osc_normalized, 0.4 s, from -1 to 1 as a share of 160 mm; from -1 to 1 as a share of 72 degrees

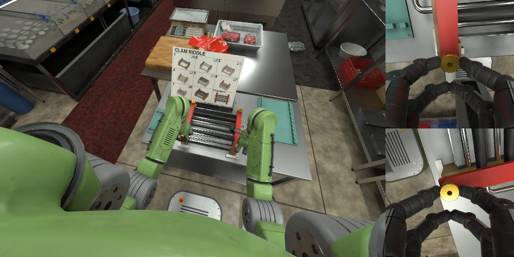R 421 -163 122, 0 0 -100, 98 -22 0, 19, tips 18 -17 147, 18 18 147, -18 7 143, -18 -5 143. L 409 145 123, 0 0 -100, -10 -100 0, 19, tips 19 17 146, 18 -18 146, -18 -6 142, -18 6 142. Base. Head 13 60. Camera 97 14 792, 49 11 -87, 23 -97 0

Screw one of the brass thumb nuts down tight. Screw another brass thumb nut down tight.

[-0.018, 0.005, -0.001, -0.001, 0.000, -0.154, 0.94, 0.005, -0.007, 0.007, -0.006, 0.018, 0.012, 0.000, 0.017, 0.008, 0.000, -0.013, 0.007, 0.007, 0.021, -0.001, -0.001, 0.001, -0.170, 0.94, 0.000, 0.000, 0.000, 0.000, 0.000, 0.000, 0.000, -0.007, 0.007, 0.000, 0.007, 0.007, 0.000, 0.000, 0.000, 0.000, 0.000]
